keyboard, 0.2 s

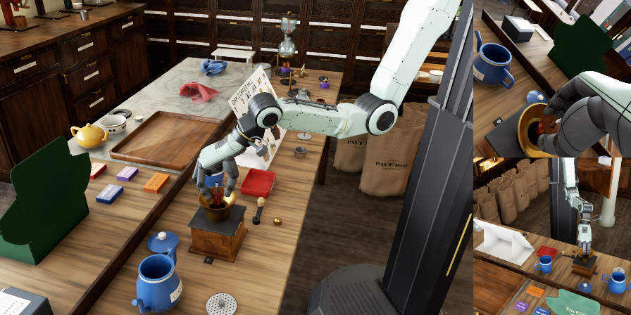R -53 632 870, 0 100 1, -100 0 0, 31, tips 20 30 149, 31 80 151, 8 81 150, -14 52 68. Base. Camera 817, 0 52 86, 100 0 0

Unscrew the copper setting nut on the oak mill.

> a1 q14 x15
